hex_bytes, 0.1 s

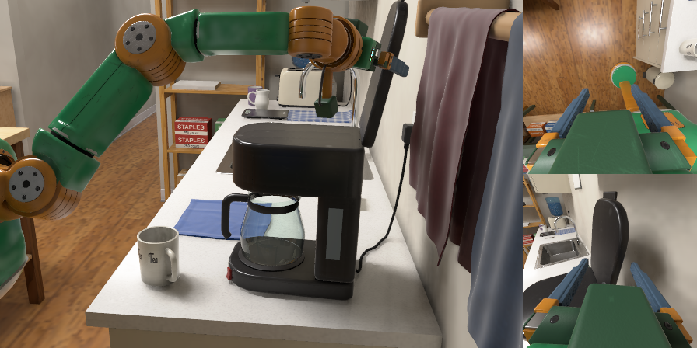R 179 91 803, 53 25 81, 82 9 -56, 80. L -607 157 884, 0 100 0, 100 0 -9, 80. Camera 526, 0 32 95, 100 -1 0

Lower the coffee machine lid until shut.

8107DF84A800800800000800800800800800800000
